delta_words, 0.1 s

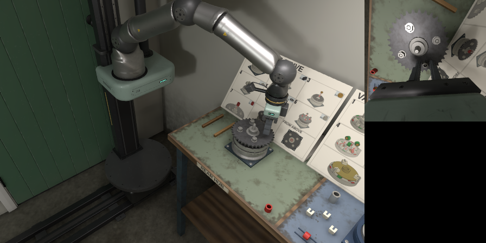R 305 647 719, 0 100 -1, 38 1 92, 23. Base. Camera 1559, 1 65 76, 100 -1 0

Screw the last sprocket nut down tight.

R right 0 ccw 1
